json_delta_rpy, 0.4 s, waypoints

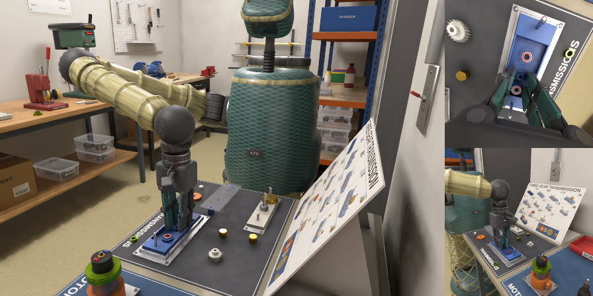R 660 -56 33, 1 0 -100, -3 -100 0, 24. Camera 1208 270 429, -88 -35 -32, -37 93 1

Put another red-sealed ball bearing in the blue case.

{"arm": {"position": {"x": -0.7, "y": -0.2, "z": 11.0}, "rotation": {"roll": 0.0, "pitch": -1.1, "yaw": 0.0}}}
